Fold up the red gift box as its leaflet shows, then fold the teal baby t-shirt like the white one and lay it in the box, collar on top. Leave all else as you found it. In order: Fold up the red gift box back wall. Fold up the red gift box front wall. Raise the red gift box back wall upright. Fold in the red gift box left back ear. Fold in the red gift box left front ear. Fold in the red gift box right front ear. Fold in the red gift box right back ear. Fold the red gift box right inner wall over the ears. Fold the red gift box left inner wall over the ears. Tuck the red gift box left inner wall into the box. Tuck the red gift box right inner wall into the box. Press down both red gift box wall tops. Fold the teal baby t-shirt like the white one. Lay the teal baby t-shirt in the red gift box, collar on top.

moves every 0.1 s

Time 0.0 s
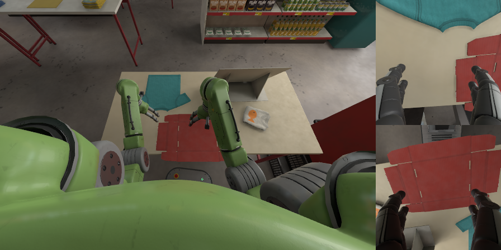C565 R523647322500600500401500511126t518426647i518574647m482574647r482426647e547612255 L436669343500600500599500489126t518574647i518426647m482426647r482574647e451623269

R500499499 L500499499
B504498503
B515493510
R501500500 L501500500 B529487520
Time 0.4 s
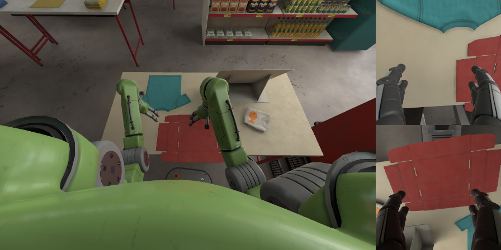C565 R524646323500600500401500511126t518426647i518574647m482574647r482426647e548612256 L436669345500600501599500489126t518574647i518426647m482426647r482574647e451623271

B541483528
B546481531
B545481530
B536484524
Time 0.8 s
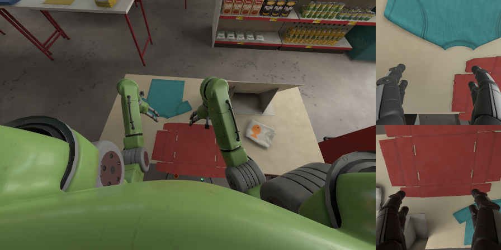C565 R523647322500600499401500511126t518426647i518574647m482574647r482426647e545612251 L435670343500600499599500489126t518574647i518426647m482426647r482574647e448623266

B523490516
hold
hold
hold
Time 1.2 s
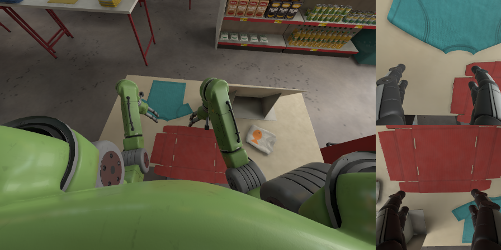C565 R523646321500600500401500511126t518426647i518574647m482574647r482426647e548612254 L436669342500600500599500489126t518574647i518426647m482426647r482574647e451623268

hold
hold
hold
hold
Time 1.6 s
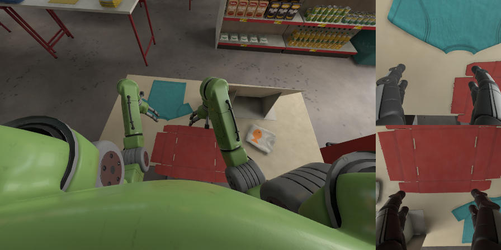C565 R523647322500600500401500511126t518426647i518574647m482574647r482426647e547612254 L436670343500600500599500489126t518574647i518426647m482426647r482574647e450623269

hold
hold
hold
R508490506503493498500
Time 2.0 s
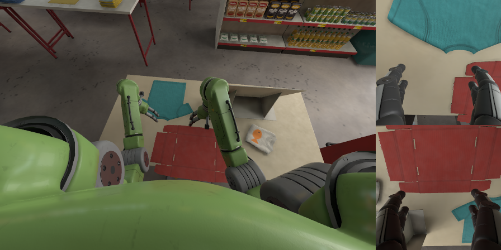C565 R523646323500600500401500511126t518426647i518574647m482574647r482426647e548612255 L436669343500600500599500489126t518574647i518426647m482426647r482574647e451623270

R517482514505486496500
R522477518507482495500
R523477516507481495500
R522477515507482495500
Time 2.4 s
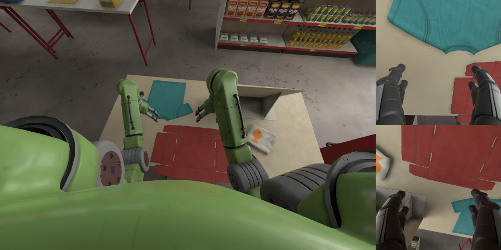C565 R532637330505599510401507485126t518426647i518574647m482574647r482426647e548608256 L436670343500600500599500489126t518574647i518426647m482426647r482574647e450623269

R522478515507482495500
R522480515508482494500e501504507 Le500499500
R522480515508482495500e502507508 Le500498500
R522481515507482495500
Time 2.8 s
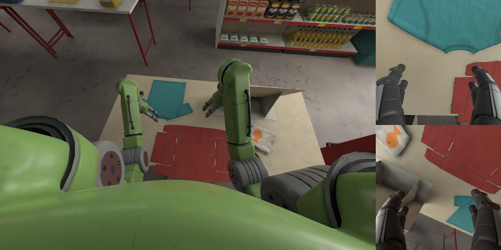C565 R541628337508597522409516462126t518426647i518574647m482574647r482426647e549608259 L436669343500600500599500489126t518574647i518426647m482426647r482574647e451622269

R523482515507482495500
R522484515507482494500
R522485514507482494500
R523485514505482493500
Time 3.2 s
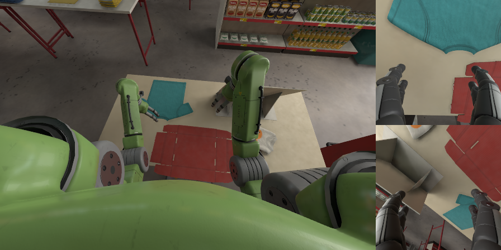C565 R550622344508594533423527442126t518426647i518574647m482574647r482426647e550608261 L436668343500600500599500489126t518574647i518426647m482426647r482574647e450621269

R524485514503482492500
R524485514501482492500
R524486513501482491500
R524485513501482491500
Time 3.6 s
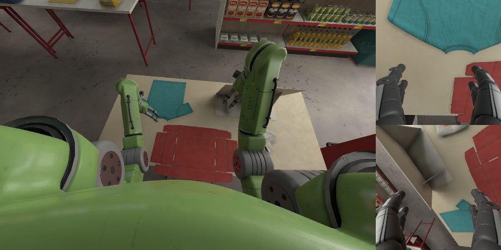C565 R560616350510592537445536425126t518426647i518574647m482574647r482426647e552605265 L436669343500600500599500489126t518574647i518426647m482426647r482574647e450621269

R525486513502483491500
R525486512502483491500
R525487512501482491500
R524488512501482491500
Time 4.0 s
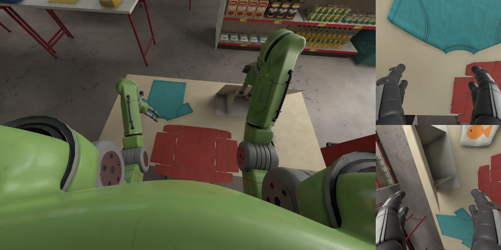C565 R570611356511591540470542414126t518426647i518574647m482574647r482426647e555602269 L436668343500600500599500489126t518574647i518426647m482426647r482574647e450621269

R524490513501482491500
R523491513501482491500
R522492514502482492500
R520494514502482492500
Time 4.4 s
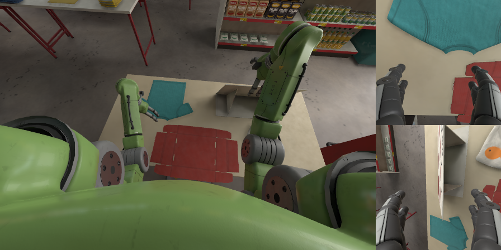C565 R579607362511589545498545411126t518426647i518574647m482574647r482426647e558599274 L436668343500600500599500489126t518574647i518426647m482426647r482574647e450621269

R519496514501482491500
R519498515500482491500
R518499515499482492500
R517500516498482493500
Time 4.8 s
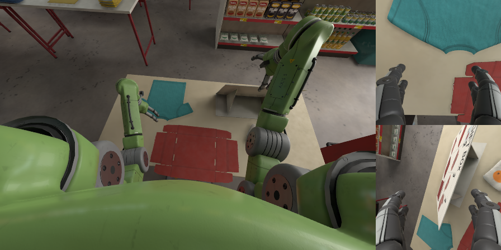C565 R587607369509588546526542413126t518426647i518574647m482574647r482426647e562597279 L436668343500600500599500489126t518574647i518426647m482426647r482574647e450621269

R517501516498482493500
R517502516498482493500
R516502516498482492500
R516503517497482492500
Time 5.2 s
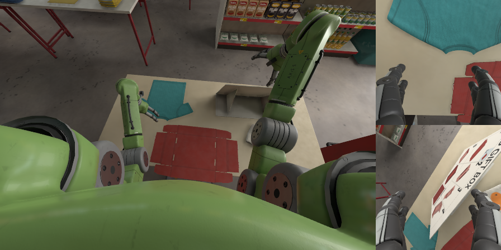C565 R593608376507589545552535422126t518426647i518574647m482574647r482426647e567593285 L436668343500600500599500489126t518574647i518426647m482426647r482574647e450621269

R515504517497482493500
R515505517498482493500
R515506517498482493500
R514507517498482492500
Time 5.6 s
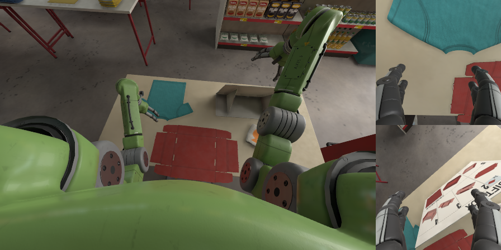C565 R599611383504591542573525437126t518426647i518574647m482574647r482426647e571588291 L436668343500600500599500489126t518574647i518426647m482426647r482574647e450621269

R513508518498482492500
R512509518498481492500
R512510518498481493500
R512512518498482493500
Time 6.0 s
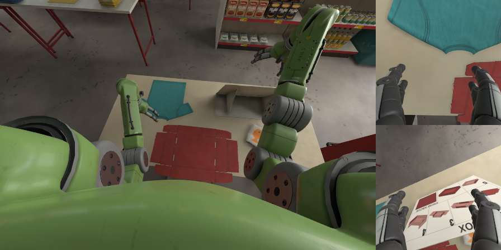C565 R605615391503592539590515459126t518426647i518574647m482574647r482426647e575584298 L436668343500600500599500489126t518574647i518426647m482426647r482574647e450621269

R510512517498484493500
R506508511499489495500
hold
hold
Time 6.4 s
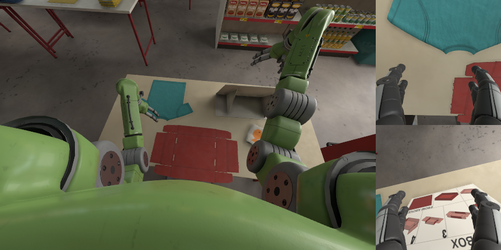C565 R607618395503593538595509470126t518426647i518574647m482574647r482426647e577581302 L436668343500600500599500489126t518574647i518426647m482426647r482574647e450621268

hold
hold
hold
hold
hold
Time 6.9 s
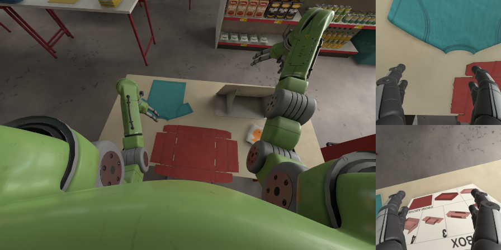C565 R607618395503592538595509470126t518426647i518574647m482574647r482426647e577582303 L436668343500600500599500489126t518574647i518426647m482426647r482574647e450621269

hold
R499498498
hold
hold
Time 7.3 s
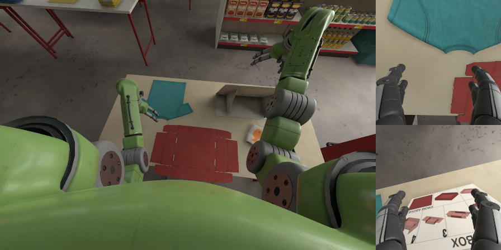C565 R607618395503592538595509470126t518426647i518574647m482574647r482426647e577582302 L436668343500600500599500489126t518574647i518426647m482426647r482574647e450621269

R494489489501507502500 L506501497
R487479480503514505500 L512502495
R482476474504518506500 L515502493
R480479473504518507500 L515502492
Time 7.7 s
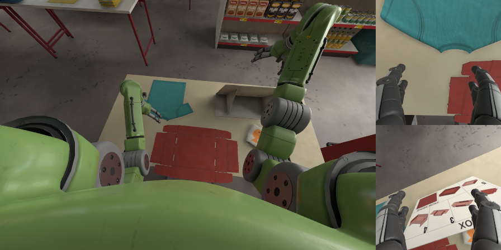C565 R602611388505591541587516454126t518426647i518574647m482574647r482426647e573584297 L440669341500600500599500489126t518574647i518426647m482426647r482574647e451622266

R479484472504519507500 L515502493
R478488472503519507500 L515502493
R476492471503518507500 L515502494
R475494470503518507500 L515503494
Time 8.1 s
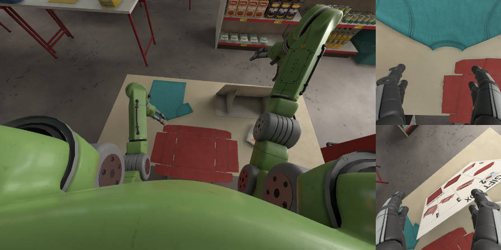C565 R593606377508589545570527434126t518426647i518574647m482574647r482426647e568590287 L447670339500600500599500489126t518574647i518426647m482426647r482574647e453622263

R474496468503518507500 L515503493
R473497467503518507500 L514502493
R470500465502518507500 L515502493
R468503464500517507500e490507484 L515502493e501505496
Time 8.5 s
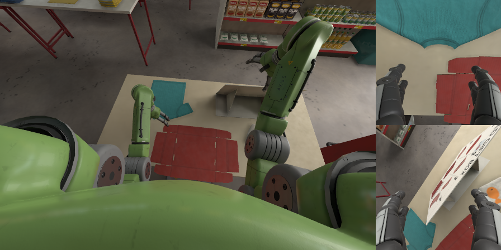C565 R582606364511588547549536421126t518426647i518574647m482574647r482426647e561596276 L453672337500600500599500489126t518574647i518426647m482426647r482574647e453622261

R467509465498515508500 L515502493
R466515465498513507500 L515502494
R467521465497512507500 L515503494
R467522465497512507500 L515502493
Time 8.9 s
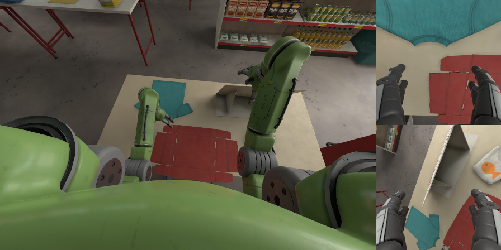C565 R569613350511590543530538412126t518426647i518574647m482574647r482426647e555604265 L459673334500600500599500489126t518574647i518426647m482426647r482574647e454623259

R468523466497512507500 L515502493
R469524465497511507500 L515502493
R471525465498510506500 L515502494
R473526464498508505500 L515503494
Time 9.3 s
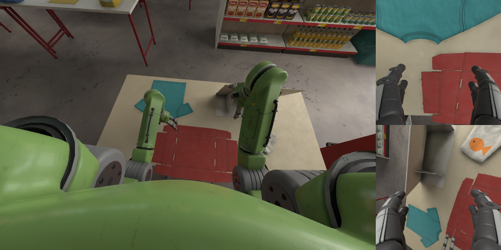C565 R557622336510591539513538408126t518426647i518574647m482574647r482426647e552611253 L465674332500600500599500489126t518574647i518426647m482426647r482574647e454623257

R474527463498506504500 L515503493
R474527463498505504500 L515503493
R475528463499504503500 L515502493
R476529463499503503500 L516502493
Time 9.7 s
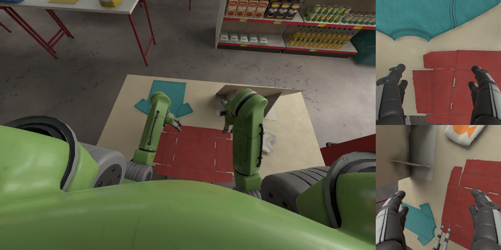C565 R547633322508592538505538407126t518426647i518574647m482574647r482426647e552619238 L472676330500600500599500489126t518574647i518426647m482426647r482574647e454623256

R477530464498503503500 L515502493
R478531464498503503500 L515502494
R478531465499503503500 L515502494
R479532465499503503500 L515502494
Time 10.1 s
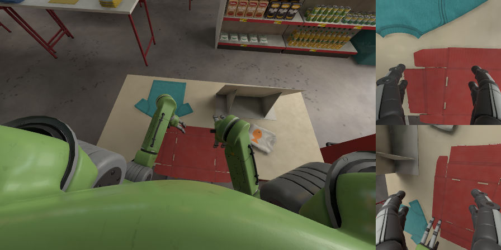C565 R538646308506593537500537407126t518426647i518574647m482574647r482426647e559625225 L478676328500600500599500489126t518574647i518426647m482426647r482574647e454623255

R480533466499504503500 L515503493
R482534466499504503500 L515503493
R483534466499503503500 L515502494
R484535466498503502500 L515502494
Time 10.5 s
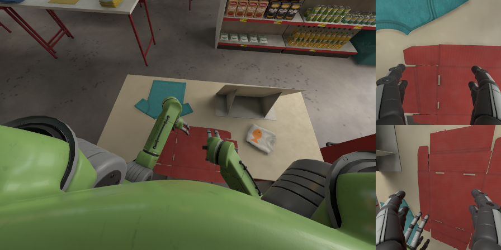C565 R530660294505593536494536407126t518426647i518574647m482574647r482426647e572628217 L484678325500600500599500489126t518574647i518426647m482426647r482574647e454623255

R485536467498503502500 L515502494
R486533470499503503500 L514503494
R491521480e519499505 L509501497e501504501
hold
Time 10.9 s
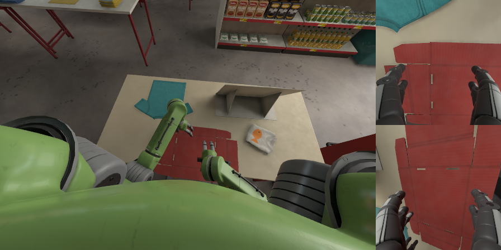C565 R526671284504594535490535407126t518426647i518574647m482574647r482426647e585628220 L489678324500600500599500489126t518574647i518426647m482426647r482574647e454623255

hold
Re499505501 L499500499
hold
R500500500
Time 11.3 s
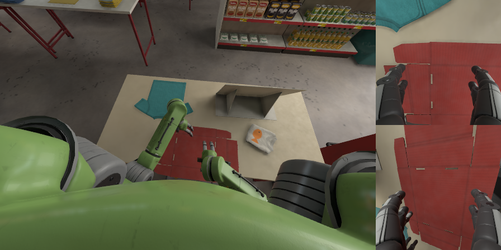C565 R526671284504594534490535407126t518426647i518574647m482574647r482426647e585628220 L489678323500600500599500489126t518574647i518426647m482426647r482574647e454624255

hold
hold
B491499500
B477496500
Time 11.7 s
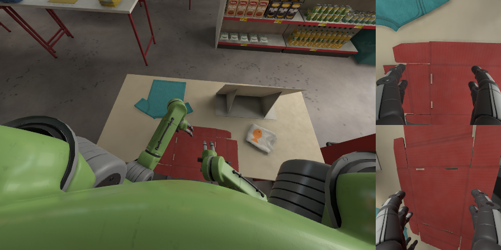C565 R526671283504594534490534406126t518426647i518574647m482574647r482426647e585628218 L489679322500600499599500489126t518574647i518426647m482426647r482574647e454623254

B461494500
B452493500
B450493500
B458493500
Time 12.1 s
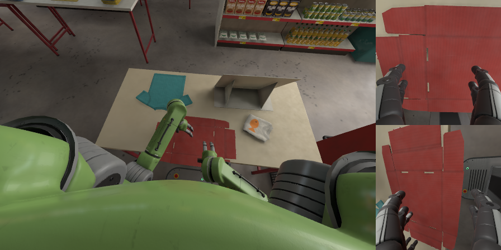C565 R526670284504594535490535407126t518426647i518574647m482574647r482426647e586628224 L489678324500600501599500489126t518574647i518426647m482426647r482574647e454624258

B472496500
hold
R499502509
hold
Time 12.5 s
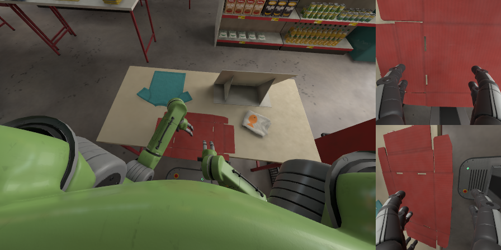C565 R526671285504594534490535407126t518426647i518574647m482574647r482426647e584629219 L489678324500600500599500489126t518574647i518426647m482426647r482574647e455624256

hold
hold
hold
hold
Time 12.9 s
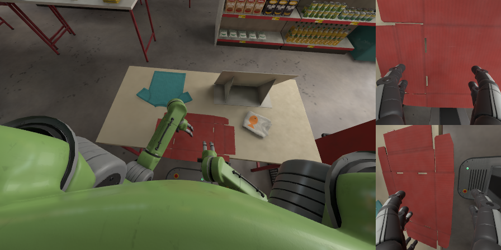C565 R526671284504594535490535407126t518426647i518574647m482574647r482426647e585628220 L489678323500600500599500489126t518574647i518426647m482426647r482574647e454624255

hold
hold
hold
hold
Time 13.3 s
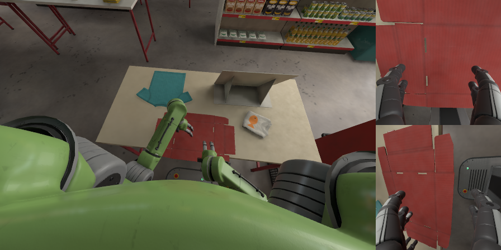C565 R526671284504594534490534407126t518426647i518574647m482574647r482426647e585628219 L489678323500600500599500489126t518574647i518426647m482426647r482574647e454624255

hold
hold
hold
hold
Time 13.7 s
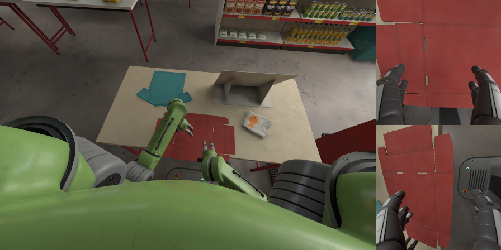C565 R526671284504594534490535407126t518426647i518574647m482574647r482426647e585628220 L489678324500600500599500489126t518574647i518426647m482426647r482574647e454624255

hold
hold
hold
hold
R499502497t500501500i500499500m500499500r500501500 L500502499
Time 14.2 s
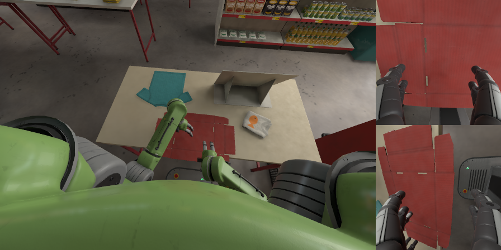C565 R526671284504594534490535407126t518426647i518574647m482574647r482426647e585628219 L489678323500600500599500489126t518574647i518426647m482426647r482574647e454624255

R499503496t500507500i500494500m500494500r500506500 L500504500
R499504495t500512500i500488500m500488500r500512500 L500505500
R499505495t500511500i500489500m500489500r500511500 L499505500
R500505494t500509499i500489499m500489499r500511499 L499505500
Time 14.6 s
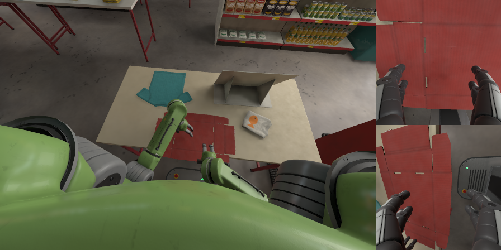C565 R526672282504594534490535407109t518437647i518563647m482563647r482437647e587628220 L489680323500600500599500489126t518574647i518426647m482426647r482574647e454624255

R499505494t500506500i500489500m500489500r500511500 L500505500
R499504495t500505500i500489500m500489500r500511500 L500505500
R499504495t500505500i500488500m500488500r500512500 L500505500
R499504495t500507500i500489497m500489497r500511497 L499505500
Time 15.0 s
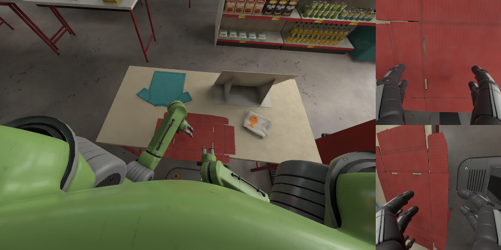C565 R525674280504594534490535407089t518445647i518550647m482550647r482450647e589628222 L489682324500600500599500489126t518574647i518426647m482426647r482574647e454625255

R499505494t500508500i500489492m500489492r500511492 L499505500
R499505494t500509500i500487486m500487486r500513486 L499505500
R499504495t500509497i500488487m500488487r500512487 L500505500
R499504495t500509493i500496493m500496493r500504493 L500505500
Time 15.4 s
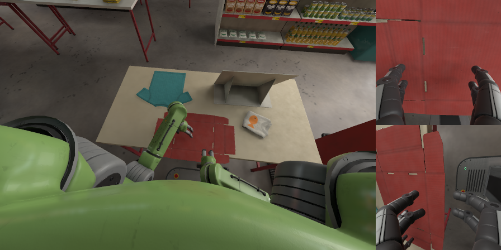C565 R525676278504594534490535407061t518456646i518533634m482533634r482467634e592628224 L489685324500600500599500489126t518574647i518426647m482426647r482574647e454626255

R499505495t500509490i500497497m500497497r500503497 L500505500
R499505495t500511487i500498499m500498499r500502499 L500505500
R499504495t500509495i500497498m500497498r500503498 L500504500
Rt500507500i500488495m500488495r500512495
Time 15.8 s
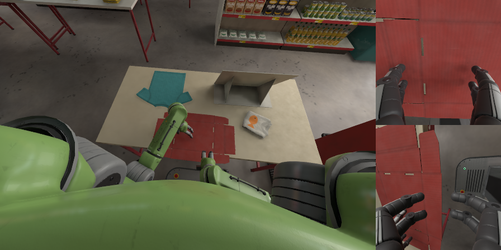C565 R525678276504594534490535407045t518469633i518530631m482530631r482470631e593627226 L489687324500600500599500489126t518574647i518426647m482426647r482574647e454626255

Rt500497501i500499500m500499500r500501500 L499501499
Rt500499496i500502501m500502501r500498501
R499500499t500500495
hold
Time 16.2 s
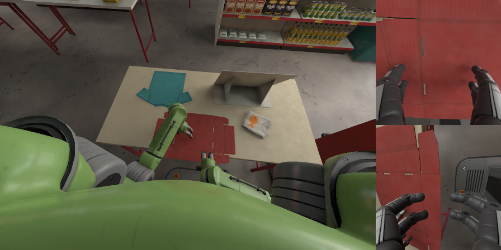C565 R525678276504594534490535407043t518469632i518528630m482528630r482472630e594627226 L489687324500600500599500489126t518574647i518426647m482426647r482574647e454626255

hold
Rt500501500 L500500500
L500501500
L500502500
L499503500
